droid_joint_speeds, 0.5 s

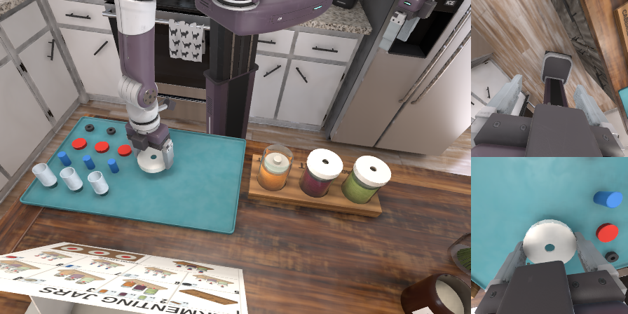R joints 72 51 38 78 0 12 -12, 176 -552 53, 0 -1 -100, -87 -50 0, 86. L joints -6 8 29 109 0 34 6, 384 151 300, 0 0 -100, 0 -100 0, 94. Torso joints 974. Base. Camera 664 -715 641, -46 45 -76, 63 77 8

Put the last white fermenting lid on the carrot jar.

[-0.42, -0.39, 0.09, 0.37, -0.04, -0.10, -1.24, 0.18, 0.00, 0.00, 0.00, 0.00, 0.00, 0.00, 0.00, 0.00, 0.000, 0.000, 0.000, 0.000]
